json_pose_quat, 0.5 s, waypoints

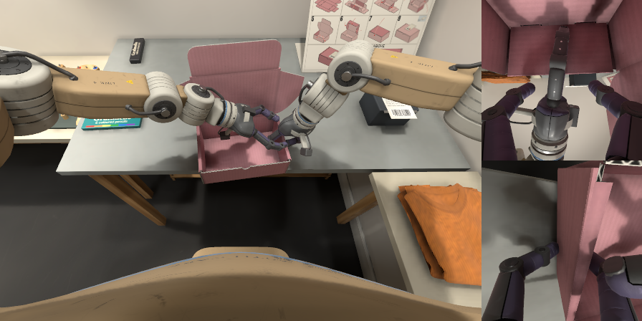R 451 -117 23, 14 23 -96, -14 97 21, 5, tips 0 -10 144, 0 11 145. L 444 -101 101, 12 -84 -53, 99 14 0, 70, tips 0 44 146, 0 -43 147. Base. Head 0 60. Camera 89 0 562, 50 0 -87, 0 -100 0
{"right": {"position": [0.451, -0.117, 0.023], "rotation": [0.080, -0.061, 0.989, 0.111], "gripper": 0.005, "thumb": [0.000, -0.010, 0.144], "index": [0.000, 0.011, 0.145]}, "left": {"position": [0.444, -0.101, 0.101], "rotation": [0.366, 0.573, 0.661, -0.318], "gripper": 0.070, "thumb": [0.000, 0.044, 0.146], "index": [0.000, -0.043, 0.147]}, "base": [0.000, 0.000, 0.000], "head": [0.000, 1.046]}

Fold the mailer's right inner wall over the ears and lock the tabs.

{"right": {"position": [0.450, -0.118, 0.023], "gripper": 0.000, "thumb": [0.000, -0.003, 0.141], "index": [0.000, 0.001, 0.141]}, "left": {"position": [0.444, -0.102, 0.099], "thumb": [0.000, 0.043, 0.146]}, "head": [0.000, 1.044]}
